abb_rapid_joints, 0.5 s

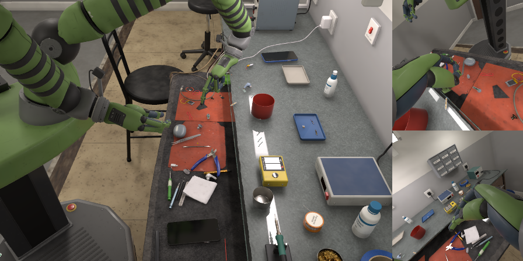R joints -54 57 12 125 33 -62 40, 354 345 294, 11 85 -52, 99 -11 4, 12, tips 16 19 147, 15 57 143, 6 35 80. L joints 51 46 -38 84 -146 -80 0, 227 711 117, 1 -5 -100, -13 99 -5, 0, tips 35 -91 108, 30 -119 143, 6 -30 68. Torso joints 576. Camera 909 -84 895, -52 52 -68, 71 71 0
T_ROB_R: MoveAbsJ [-53.7,57.5,12.2,124.9,32.6,-61.9,40.4], vmax, fine, tool0;
T_ROB_R: g_MoveTo 11.8;
T_ROB_R: Set_thumb [16.4,19.0,146.7];
T_ROB_R: Set_index [15.4,57.2,143.3];
T_ROB_R: Set_middle [6.3,34.5,80.0];
T_ROB_L: MoveAbsJ [50.7,46.0,-38.0,84.1,-145.8,-80.2,-0.1], vmax, fine, tool0;
T_ROB_L: g_MoveTo 0.0;
T_ROB_L: Set_thumb [34.6,-90.9,108.5];
T_ROB_L: Set_index [29.8,-118.9,143.5];
T_ROB_L: Set_middle [5.5,-29.8,67.7];
Set_torso [576.3];

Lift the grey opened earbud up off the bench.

T_ROB_R: MoveAbsJ [-62.2,71.3,13.7,109.1,38.4,-57.1,33.8], vmax, fine, tool0;
T_ROB_R: g_MoveTo 4.2;
T_ROB_R: Set_thumb [15.4,23.4,146.2];
T_ROB_R: Set_index [15.1,56.9,143.3];
T_ROB_R: Set_middle [6.2,33.6,81.5];
T_ROB_L: MoveAbsJ [50.6,46.4,-38.1,83.4,-146.3,-80.8,0.1], vmax, fine, tool0;
T_ROB_L: Set_thumb [35.0,-90.7,108.4];
T_ROB_L: Set_index [30.1,-119.1,143.7];
T_ROB_L: Set_middle [5.6,-29.6,68.0];
